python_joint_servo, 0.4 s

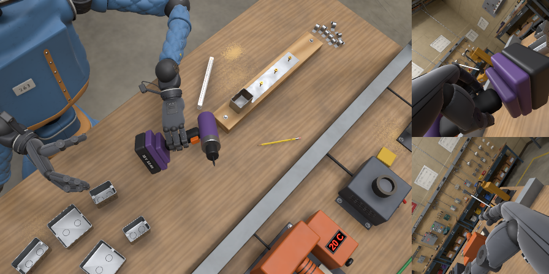R joints 45 14 -24 137 7 -87 123, 524 -96 393, 63 78 -1, 76 -62 -18, 96, tips 17 -13 122, 29 106 123, 6 107 125, -18 107 121. L joints 71 55 -67 114 46 -40 22, 586 171 200, 49 -12 -86, -62 64 -45, 33, tips 19 -18 124, 25 -68 125, 6 -68 125, -14 -67 121. Torso joints 411. Camera 919 -195 1295, -23 37 -90, 71 69 10
right.servo_j([0.779, 0.240, -0.415, 2.388, 0.115, -1.516, 2.142])
right.gripper.move(0.096)
right.move_thumb(0.017, -0.013, 0.122)
right.move_index(0.029, 0.106, 0.123)
right.move_middle(0.006, 0.107, 0.125)
right.move_ring(-0.018, 0.107, 0.121)
left.servo_j([1.243, 0.960, -1.178, 1.984, 0.804, -0.705, 0.382])
left.gripper.move(0.033)
left.move_thumb(0.019, -0.018, 0.124)
left.move_index(0.025, -0.068, 0.125)
left.move_middle(0.006, -0.068, 0.125)
left.move_ring(-0.014, -0.067, 0.121)
torso.move(0.411)

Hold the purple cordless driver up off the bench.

right.servo_j([0.876, 0.248, -0.477, 2.269, 0.242, -1.485, 2.022])
left.servo_j([1.239, 0.987, -1.155, 1.894, 1.069, -0.598, 0.400])
left.gripper.move(0.019)
left.move_thumb(0.022, -0.061, 0.108)
left.move_index(0.023, -0.045, 0.116)
left.move_middle(0.006, -0.056, 0.120)
left.move_ring(-0.014, -0.063, 0.119)
